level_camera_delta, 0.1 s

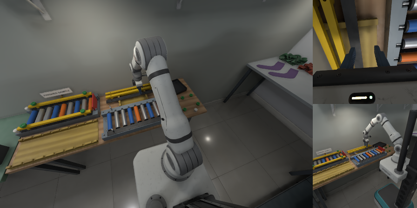R -141 640 639, 0 100 -1, 32 -1 -95, 43. Base. Camera 740, 0 79 61, 100 0 0

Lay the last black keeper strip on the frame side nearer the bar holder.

R495500528501500500500 B500500500
